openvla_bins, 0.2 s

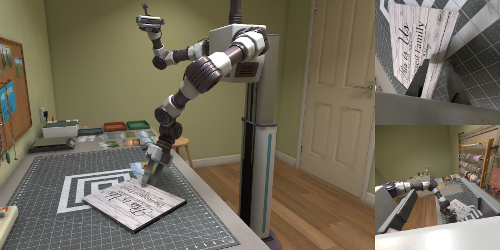R -166 -488 1240, 26 28 -92, -96 1 -27, 104. L -149 222 1010, -37 90 -24, 54 41 74, 37. Camera 455, 0 -98 -22

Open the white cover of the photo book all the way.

128 128 128 128 128 128 255 125 127 125 128 128 128 93
